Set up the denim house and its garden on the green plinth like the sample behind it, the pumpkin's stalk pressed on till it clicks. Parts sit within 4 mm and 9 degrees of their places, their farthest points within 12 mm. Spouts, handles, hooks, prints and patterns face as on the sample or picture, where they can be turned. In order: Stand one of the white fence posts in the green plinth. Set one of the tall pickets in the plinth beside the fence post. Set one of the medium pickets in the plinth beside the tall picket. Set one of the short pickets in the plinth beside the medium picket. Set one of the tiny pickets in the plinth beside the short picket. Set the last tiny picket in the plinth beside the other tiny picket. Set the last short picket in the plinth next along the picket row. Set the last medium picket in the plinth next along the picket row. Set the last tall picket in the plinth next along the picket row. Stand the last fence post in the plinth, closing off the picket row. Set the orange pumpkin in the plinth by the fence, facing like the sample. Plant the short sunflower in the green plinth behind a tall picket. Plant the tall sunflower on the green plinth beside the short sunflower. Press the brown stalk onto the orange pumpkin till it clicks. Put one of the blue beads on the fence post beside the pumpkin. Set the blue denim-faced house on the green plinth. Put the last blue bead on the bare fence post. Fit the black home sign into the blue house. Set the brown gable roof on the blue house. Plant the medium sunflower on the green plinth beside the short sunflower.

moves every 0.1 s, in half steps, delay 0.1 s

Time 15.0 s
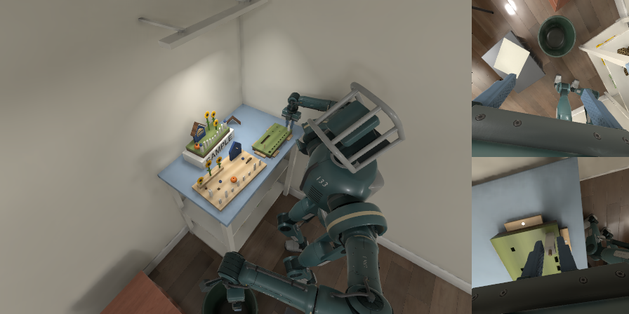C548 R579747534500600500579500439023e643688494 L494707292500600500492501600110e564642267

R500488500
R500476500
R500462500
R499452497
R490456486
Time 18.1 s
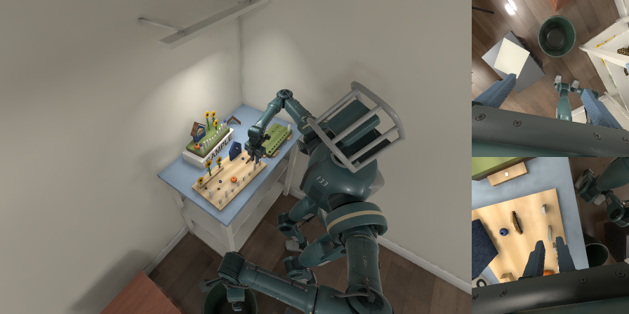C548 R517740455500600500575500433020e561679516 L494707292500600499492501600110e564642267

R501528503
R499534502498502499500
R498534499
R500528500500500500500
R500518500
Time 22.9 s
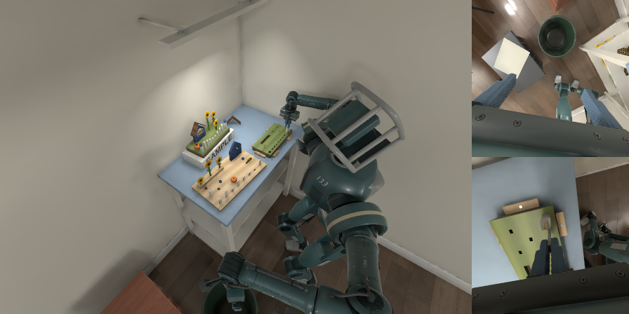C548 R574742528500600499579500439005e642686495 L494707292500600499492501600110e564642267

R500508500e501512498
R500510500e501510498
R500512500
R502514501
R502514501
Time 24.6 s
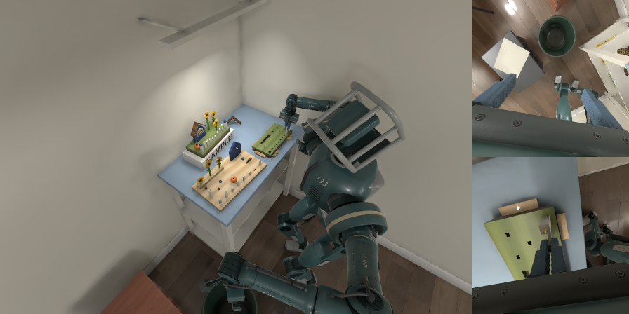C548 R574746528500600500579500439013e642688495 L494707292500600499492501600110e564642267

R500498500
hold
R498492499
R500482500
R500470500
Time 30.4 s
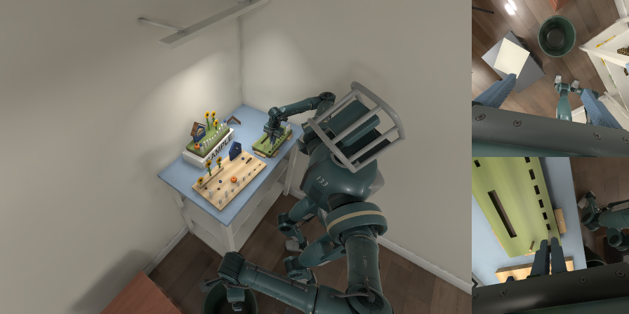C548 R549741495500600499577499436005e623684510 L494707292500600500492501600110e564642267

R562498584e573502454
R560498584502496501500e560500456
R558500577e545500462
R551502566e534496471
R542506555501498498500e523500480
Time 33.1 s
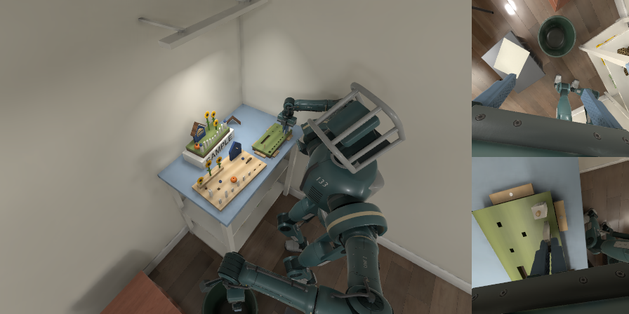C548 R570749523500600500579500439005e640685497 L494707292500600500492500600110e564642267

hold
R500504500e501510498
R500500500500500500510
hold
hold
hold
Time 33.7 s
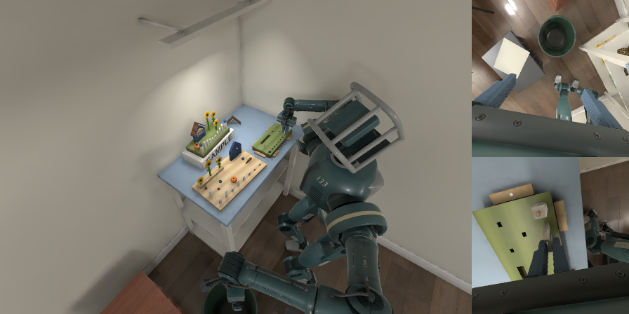C548 R570749523500600500579500439015e640686497 L494707292500600499492501600110e564642267

R500498500
R500492500
R500482500
R500470500
R499462497
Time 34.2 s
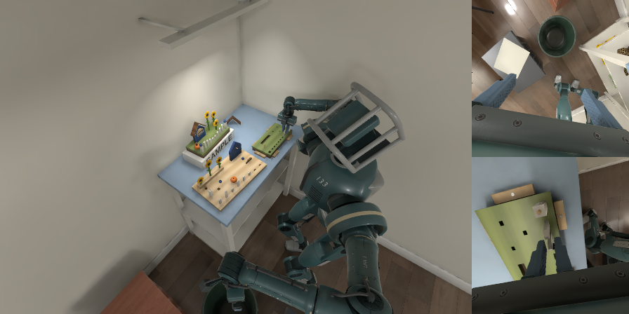C548 R570745523500600500579500439015e640685497 L494707292500600499492501600110e564642267

R492464487
R479472473500500500505
R460484452e477504520
R445494433500502500500e470508528
R438500422e453506538
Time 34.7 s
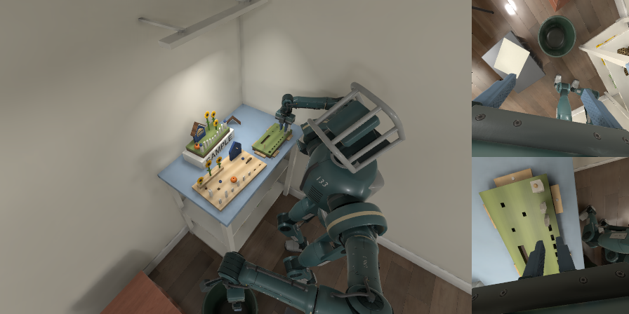C548 R562739513500600500579500439020e637684500 L494707292500600499492501600110e564642267

R435504419500502500500e440500544
R435504419e429498547
R435504419498502499500e422498549
R436504417498504499500e412500548
R435504419
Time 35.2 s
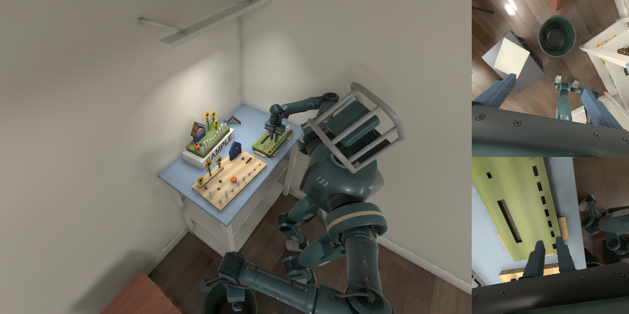C548 R545740491501600500578499437020e616684513 L494707292500600499493501600110e564642267

R437504420499502502500
R437504420499502502500
R435502419
R435504419500502500500
R436504417500504500500
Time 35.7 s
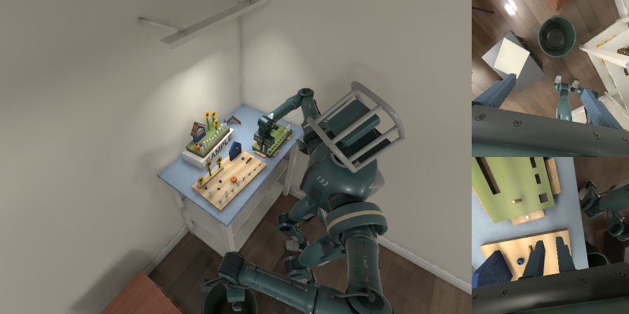C548 R527741469500600500577500436020e583680520 L494707292500600499492501600110e564641267

R435504419
R435502419
R437502420497502501500
R440504425
R445504433500502500500
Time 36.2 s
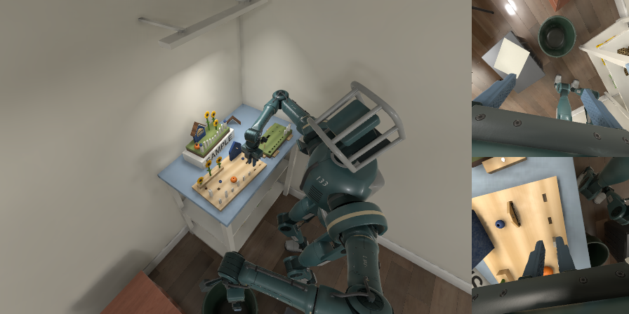C548 R510742448500600500575500434020e550678511 L494707292500600499492501600110e564641267

R455508444
R464512455
R477516472
R488516484e483498486 Le499500502
R495512494
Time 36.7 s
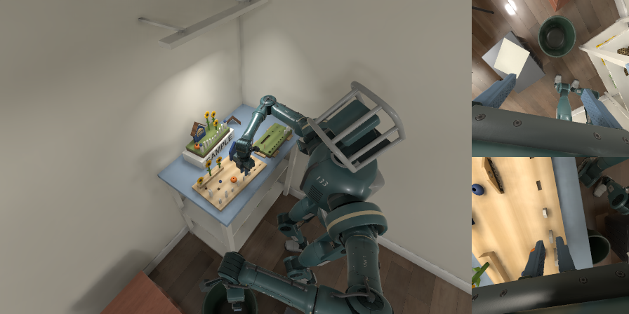C548 R502745437501600500575500434020e537679503 L494707292500600499492501600110e564641267

hold
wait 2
R500500500
R500502500
R500512500
R500524500
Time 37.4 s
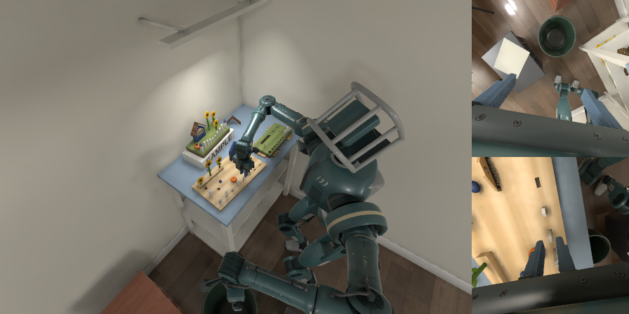C548 R502746437500600500575500434020e537679502 L494707292500600499492501600110e564641267

R500530500500502500500
R498530499
R500524500
R500516500
R500508500
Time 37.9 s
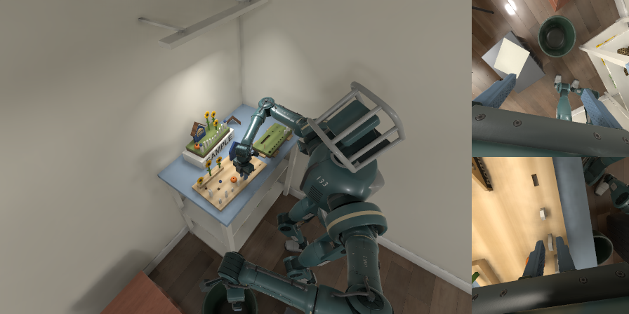C548 R502753437500600500574500433020e536682502 L494707292500600499493501600110e564641267

hold
hold
R500500500500500500480
hold
hold
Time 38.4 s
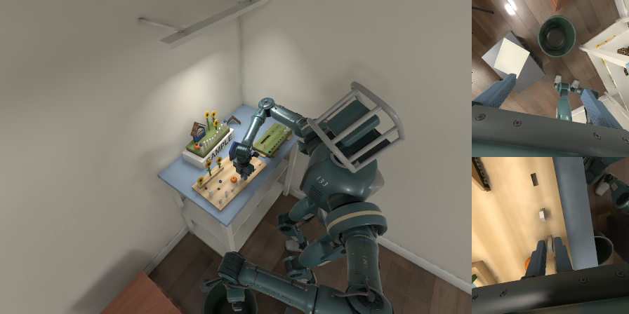C548 R501754437500600500574500433006e536682502 L494707292500600499492501600110e564641267

hold
hold
hold
R500492500
R500478500
R503458503
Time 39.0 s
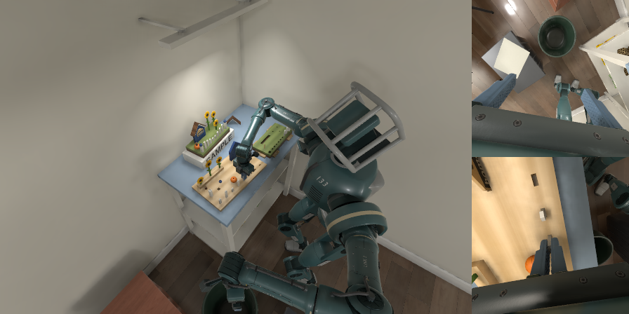C548 R501752437500600500574500433005e536681502 L494707292500600499492501600110e564641267

R508440509
R518436522
R533442542501498498500
R549458559
R559476573500498500500
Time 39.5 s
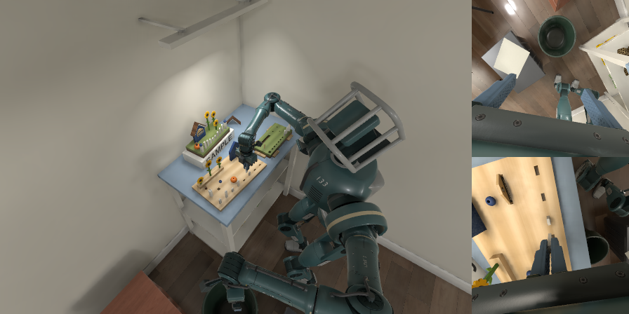C548 R508737445500600500575500433005e547677510 L494707292500600500493500600110e564641267

R564492578500498500500
R565502581500498500500
R565508581501498498500
R565510581501496498500
R565510581e634520506
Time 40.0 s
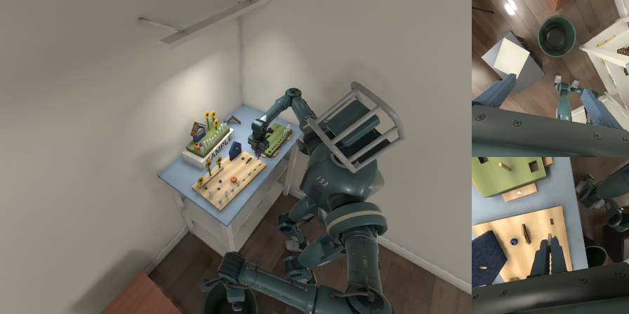C548 R526737467500600500576499435005e580680519 L494707292500600500492500600110e564641267

R565508581500498500500
R563508580500498500500
R565510581
R565510581502498501500e614510462
R564508583e604512455
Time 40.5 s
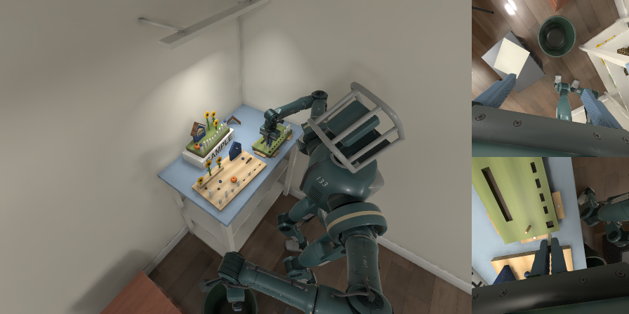C548 R543740489500600499578500437005e615684514 L494707292500600500492500600110e564642267

R564508583501498498500e594508454
R565508581501498498500e577502453
R562508578e566500456
R556508570502496501500e550498461
R547512558e537498470
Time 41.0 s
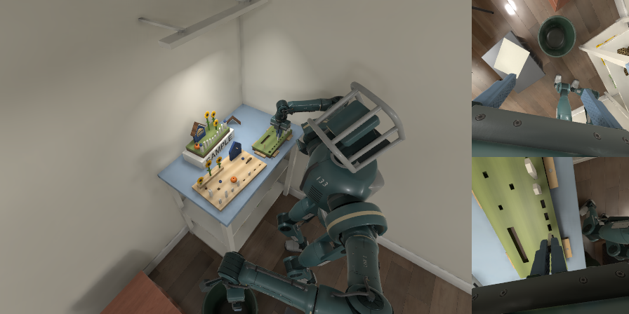C548 R560742510500600500579500438005e635685502 L494707292500600499492501600110e564642267

R536514547e521500479
R525516533
R515518519
R506514508
R501506503
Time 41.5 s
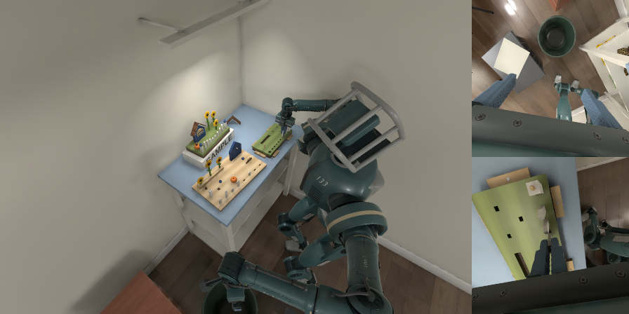C548 R567746518500600500579500439005e639685498 L494707292500600499492501600110e564641267

hold
hold
R500502500
R500506500
R500510500
R500510500
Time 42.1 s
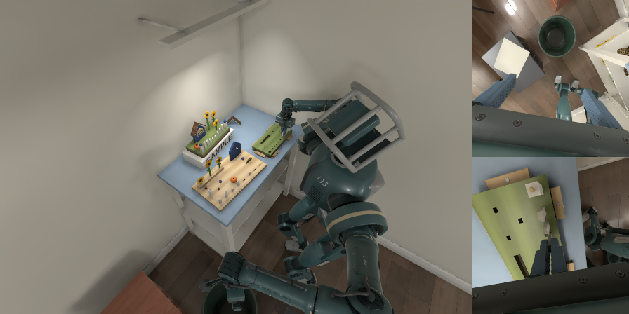C548 R567747518500600500579500439005e639685498 L494707292500600499492501600110e564641267

R499508502
R500510500
R500512500
R500512500
R500512500
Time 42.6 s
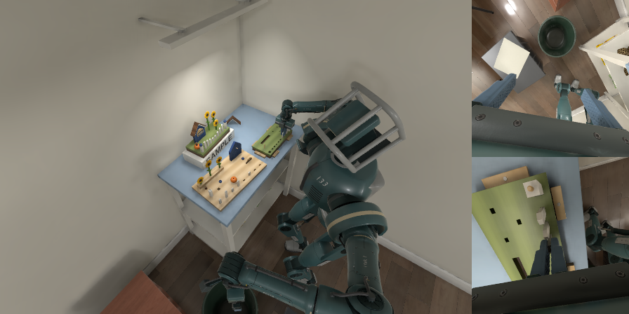C548 R567749518500600500579500439005e639685498 L494707292500600500492500600110e564641267

R500514500
R500514500
R500514500e500508500
R500512500e500508500
Re500504500
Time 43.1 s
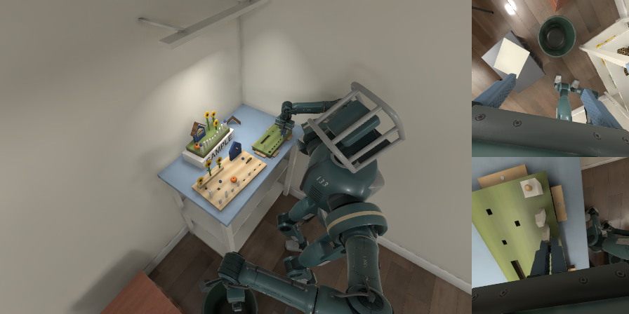C548 R567751518500600500579500439005e638686498 L494707291500600500492500600110e564642267

hold
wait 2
R500506500
R500502500498500499510
R500500500
hold
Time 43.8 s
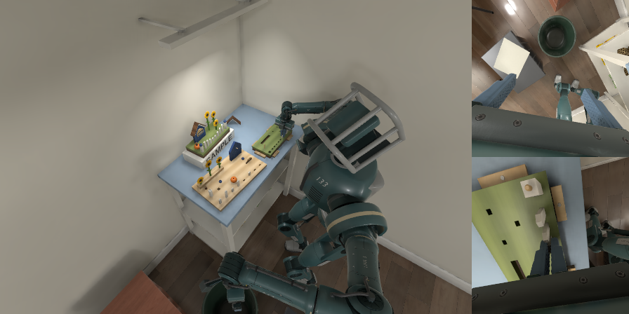C548 R566751518500600500579500439014e638686499 L494707292500600499493501600110e564642267

hold
R500498500
R500492500
R500482500
R500470500
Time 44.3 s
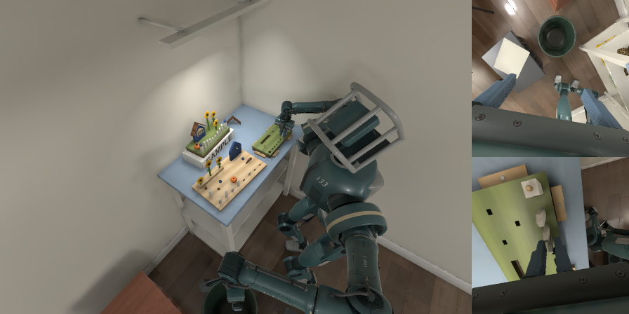C548 R567750518500600499579499439015e638686499 L494707292500600499493501600110e564642267

R499462497e505496497
R492464487e499498502
R477472472500500500505e488500511
R458484447e471500525
R443496428500502500500e455500536
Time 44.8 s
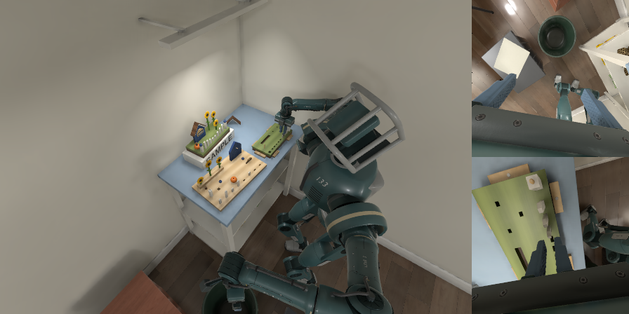C548 R563741514500600500579500439020e636685501 L494706292500600499493501600110e564642267

R436502417500504500500e440504544
R434504415e426500548
R434504415500502500500e413498551
R434506415e401498549
R432504416499504502500
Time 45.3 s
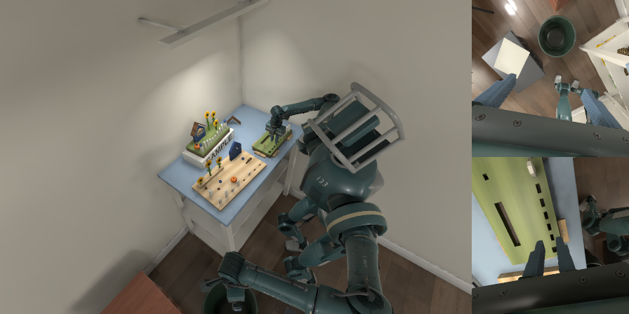C548 R546742491500600500578500437020e615685514 L494707292500600499492501600110e564642267

R432504416
R434504415498504499500
R434504415
R434504417500502500500
R434504417499502502500
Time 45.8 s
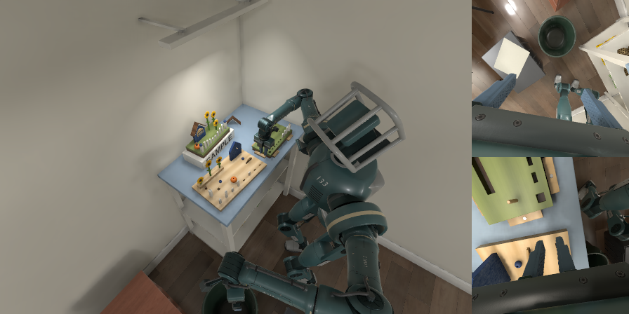C548 R528743468500600500576500435020e578680519 L494707292500600499492501600110e564641267

R437504420499502502500
R443504426500502500500
R452508439500502500500
R460512452
R474516469497502501500
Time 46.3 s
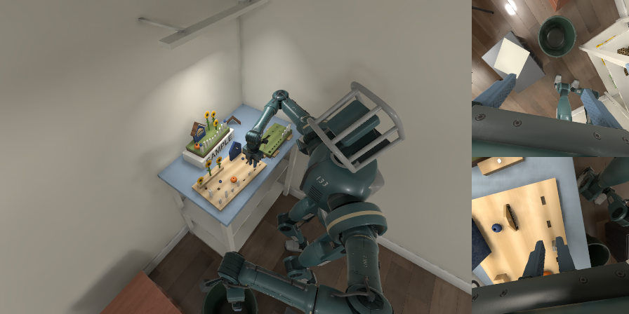C548 R512745449500600501575500434020e550679511 L494707292500600499493501600110e564641267

R486518483
R495512494
hold
hold
R500512500
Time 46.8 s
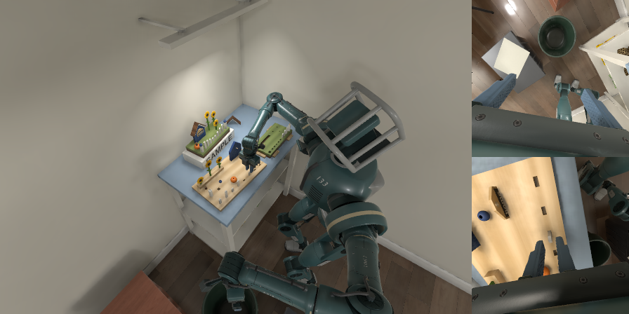C548 R510748446500600500574500433020e547679510 L494707292500600499493501600110e564641267

R498524499
R498528499501500498500e489502495
R498528499
R498522499
R500516500
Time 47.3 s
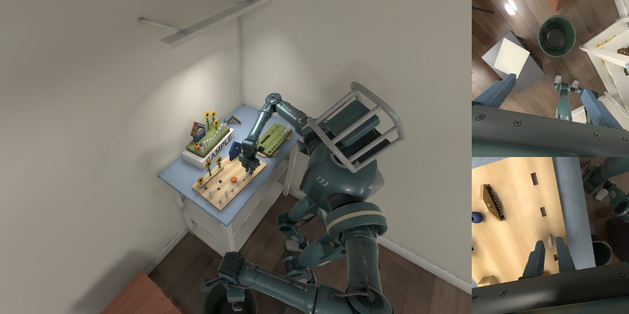C548 R509755446501600500574499433020e546681509 L494707292500600500492501600110e564641267

R500508500
hold
hold
R500500500500500500480
hold
hold
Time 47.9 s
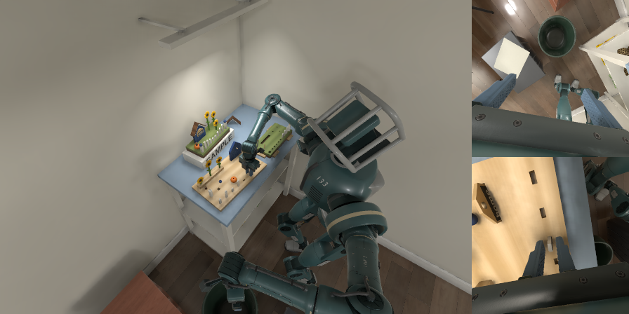C548 R509756446501600500574499433014e545681508 L494707292500600499492501600110e564641267

hold
hold
hold
R500496500
R502484501
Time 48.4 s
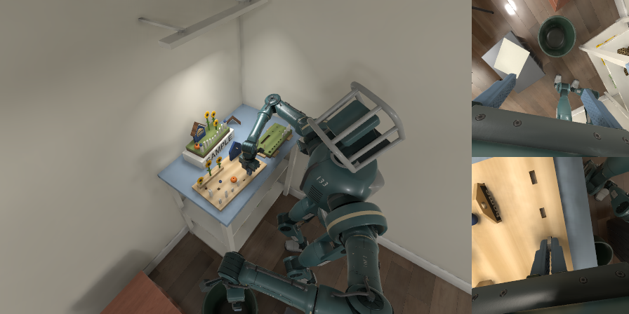C548 R509756446501600500574499433005e545681509 L494707292500600499493501600110e564641267

R501470503
R508460509
R518458522
R536468545500498500500
R551482564
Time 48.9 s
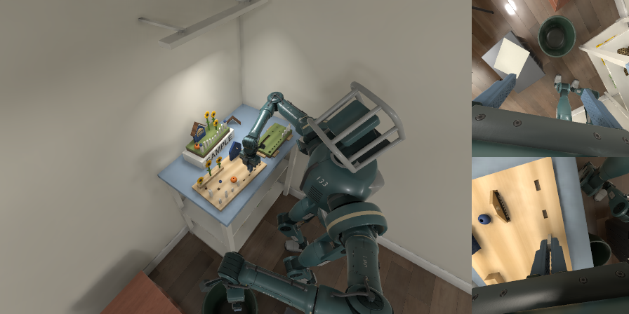C548 R512747449500600500574500433005e554679513 L494707292500600500493500600110e564641267

R560494577500498500500
R563498580500496500500
R567498581
R567498581501498498500e637518505
R564498583501498498500
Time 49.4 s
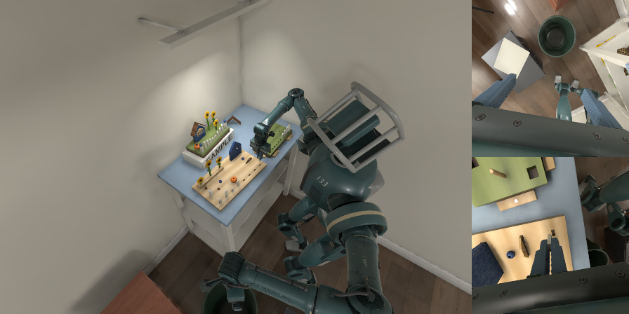C548 R529745470500600499576500435005e589682520 L494707292500600500493500600110e564642267

R562500582500496500500
R564500583
R566498583502498501500e617510459
R564498583502498501500e602506454
R563498580501496498500e590502454
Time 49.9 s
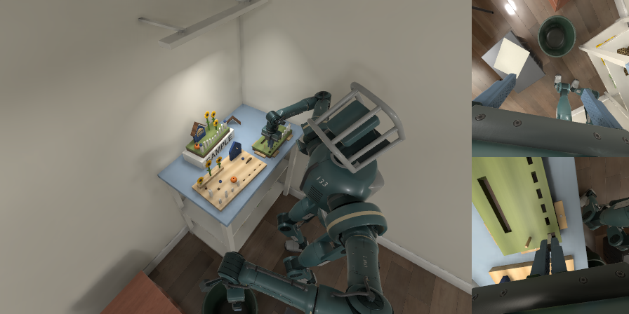C548 R546745492500600499578500437005e622685511 L494707292500600500493500600110e564642267

R558500575501496498500e572500457
R553500567
R544506555
R533510544
R521514527502498501500
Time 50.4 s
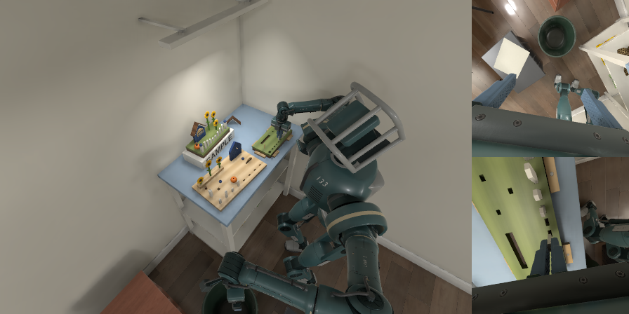C548 R561745510500600499579499438005e635684501 L494707292500600500492501600110e564642267

R510516514
hold
R499504502
hold
hold
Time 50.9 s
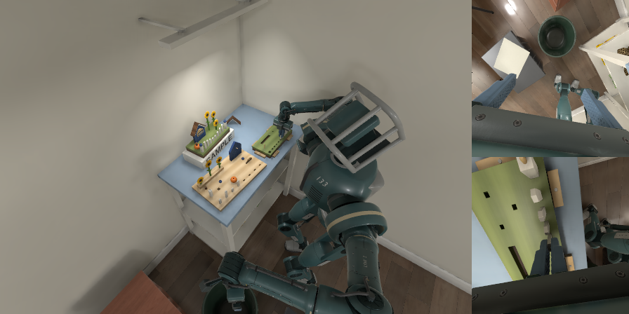C548 R563748513500600500579500439005e636684501 L494707292500600499492501600110e564642267

hold
R499504497
R497506497
R499508497
R500508500e496508501
R500510500
